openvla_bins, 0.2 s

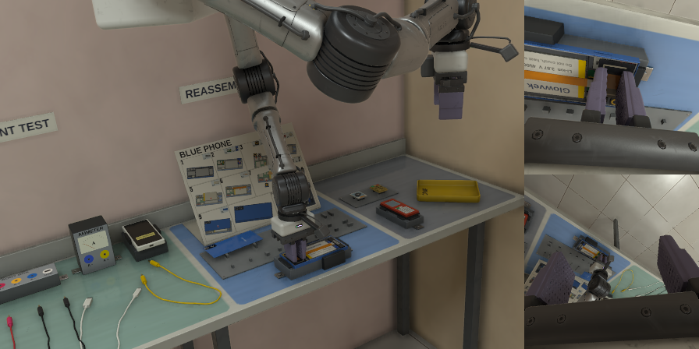R 345 -130 1006, 10 93 36, -20 38 -90, 94. L 82 193 1326, 9 93 37, -88 25 -41, 14. Camera 721, -10 -93 -36

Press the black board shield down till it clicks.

128 128 128 128 128 128 255 129 129 128 128 128 128 39
